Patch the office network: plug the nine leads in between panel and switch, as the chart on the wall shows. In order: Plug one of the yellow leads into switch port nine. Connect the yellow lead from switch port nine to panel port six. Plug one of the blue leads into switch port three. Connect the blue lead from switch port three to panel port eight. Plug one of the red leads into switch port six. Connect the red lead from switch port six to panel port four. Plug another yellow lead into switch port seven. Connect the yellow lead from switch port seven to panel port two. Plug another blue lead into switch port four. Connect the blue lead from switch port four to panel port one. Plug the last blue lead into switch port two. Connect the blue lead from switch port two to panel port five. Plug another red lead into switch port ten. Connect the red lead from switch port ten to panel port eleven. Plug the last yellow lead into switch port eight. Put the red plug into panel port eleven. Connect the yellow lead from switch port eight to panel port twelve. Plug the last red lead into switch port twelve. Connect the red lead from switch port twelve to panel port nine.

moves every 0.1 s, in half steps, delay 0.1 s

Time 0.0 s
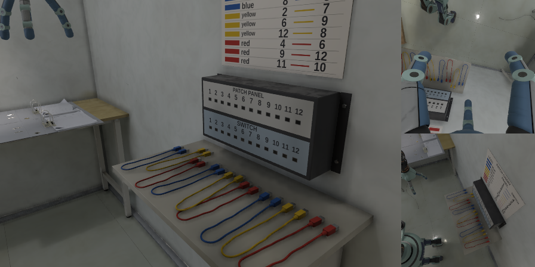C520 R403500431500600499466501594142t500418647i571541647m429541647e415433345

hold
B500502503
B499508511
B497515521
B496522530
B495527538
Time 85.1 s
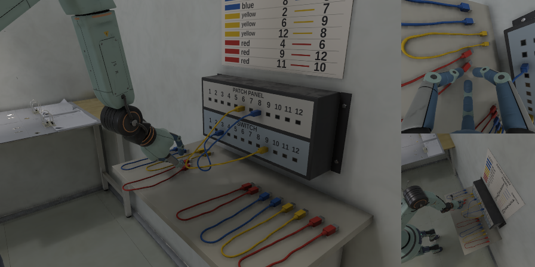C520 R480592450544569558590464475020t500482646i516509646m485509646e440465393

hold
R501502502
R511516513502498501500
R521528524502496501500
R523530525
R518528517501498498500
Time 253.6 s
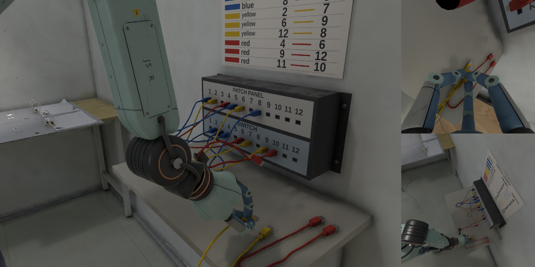C520 R517587372558570540578464449005t500486646i502501644m487508646e460458349

R428460568t500507497i493496496m509494495
R446460581505494497500t500508496i492495495m510493494
R468460589506492493500t500505498i495497497m507495496
R502466594507494489500
R533470595508498486500t500506497m508494495
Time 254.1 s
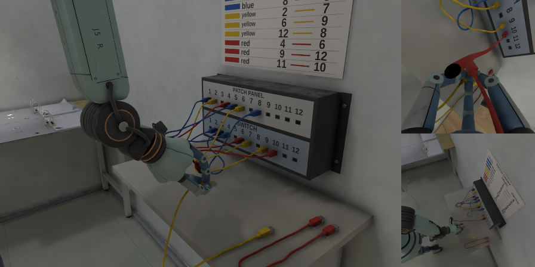C520 R499576391558568545579464451005t500486646i502501645m487509646e445448359

R552482592510502486500t500508497i493496496m509493495
R562492587509504488500t500509496i492496495m510493494
R568500580509506490500i491495494m511493494
R569506570509506490500
R562510555506506493500m511492494
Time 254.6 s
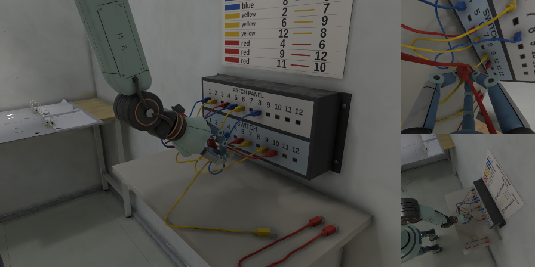C520 R513572415567557548574459446004t500486646i502501645m487508646e446453370

R557508544503504497500
R547506535
R535506526t500508496i493496495m510493495
R519504513t500506497i495497497m508494496
hold
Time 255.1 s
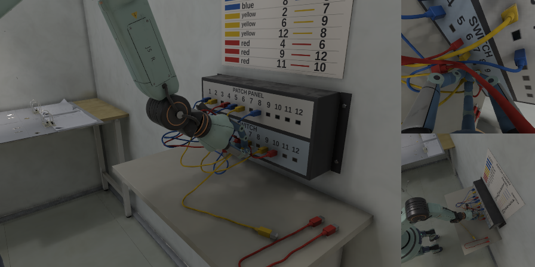C520 R527574427570554548571458443004t500486646i502501645m488508646e451461376

hold
hold
hold
R479488484
R456476470499500502500
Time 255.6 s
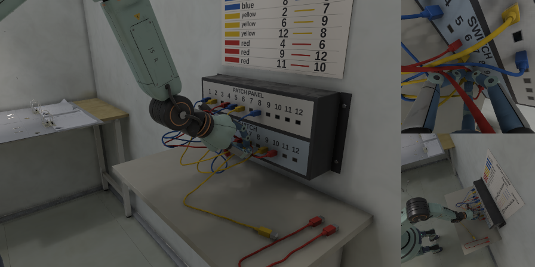C520 R528574428570554548571458443005t500486646i502501645m488508646e451462376

R434466454499500504500
R428466450t500508497i493496496m509494495
R469494477t500507497i494497496
R518524511502500499500t500508496i493496495m510493494
R547534533503500497500t500509496i491495494m511492494
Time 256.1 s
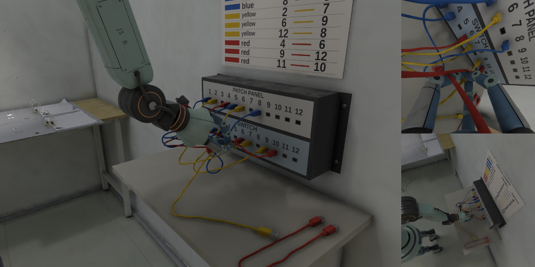C520 R514567418569555547571459443004t500486646i502501645m488508646e444452371

R556526539t500510495m512492493
R549514535
R537508526
R521504514t500508496i493496495m510493494
Rt500506497i494497497m508494496
